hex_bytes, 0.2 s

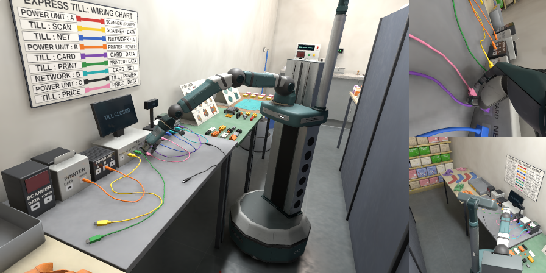R -248 525 1120, -34 91 24, -58 0 -81, 14, tips 17 26 124, 15 68 126, 6 44 74. Base. Camera 1343, 2 36 93, 100 -5 0

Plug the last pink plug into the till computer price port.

7FC7FF7F8800800800D4D7FC7F77F3800800800800800800800800800
